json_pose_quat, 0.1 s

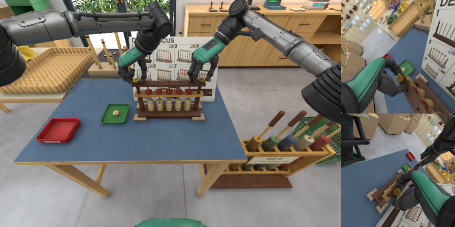R 599 -117 188, 0 0 -100, -37 93 0, 35, tips 15 21 124, 24 72 125, 6 71 125, -10 40 66, -21 39 60. L 596 133 189, 0 0 -100, -16 -99 0, 34, tips 15 -22 124, 24 -72 125, 7 -72 125, -10 -40 66, -22 -39 59. Base. Camera 158 0 474, 68 0 -74, 0 -100 0
{"right": {"position": [0.599, -0.117, 0.188], "rotation": [0.001, -0.189, 0.982, 0.001], "gripper": 0.035, "thumb": [0.015, 0.021, 0.124], "index": [0.024, 0.072, 0.125], "middle": [0.006, 0.071, 0.125], "ring": [-0.010, 0.040, 0.066], "little": [-0.021, 0.039, 0.060]}, "left": {"position": [0.596, 0.133, 0.189], "rotation": [0.001, 0.997, -0.081, 0.000], "gripper": 0.034, "thumb": [0.015, -0.022, 0.124], "index": [0.024, -0.072, 0.125], "middle": [0.007, -0.072, 0.125], "ring": [-0.010, -0.040, 0.066], "little": [-0.022, -0.039, 0.059]}, "base": [0.000, 0.000, 0.000]}

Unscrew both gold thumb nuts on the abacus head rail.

{"right": {"position": [0.599, -0.118, 0.188], "rotation": [0.000, -0.150, 0.989, -0.004], "gripper": 0.036, "middle": [0.007, 0.072, 0.126], "little": [-0.022, 0.039, 0.059]}, "left": {"rotation": [0.001, 0.993, -0.120, 0.000], "gripper": 0.035, "thumb": [0.015, -0.021, 0.125], "index": [0.024, -0.071, 0.125], "little": [-0.021, -0.039, 0.059]}}
